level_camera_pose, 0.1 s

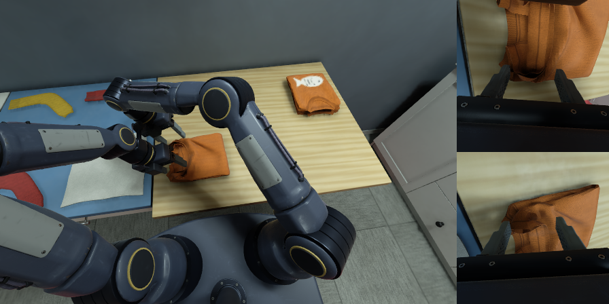R -195 591 399, 39 92 0, 91 -39 14, 68. L -178 592 286, 37 92 16, 91 -39 13, 67. Base. Camera 655, 0 87 50, 100 0 0
R451648350539592500591461514068 L456648321537592516591461513067 B500500500

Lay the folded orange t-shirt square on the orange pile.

R451648350538592501592462514068 L455648321535592516592462513067
